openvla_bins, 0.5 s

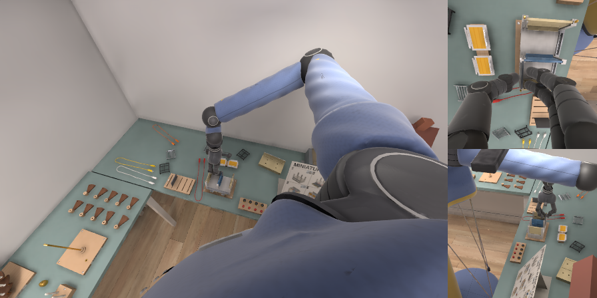R -44 112 933, 0 64 77, -29 74 -61, 10, tips 0 -17 177, 15 16 179, -15 15 178. Base. Camera 936, 0 -61 -79

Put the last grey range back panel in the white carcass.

128 122 120 128 128 128 17 128 128 128 128 128 128 128 128 128 128 128 128
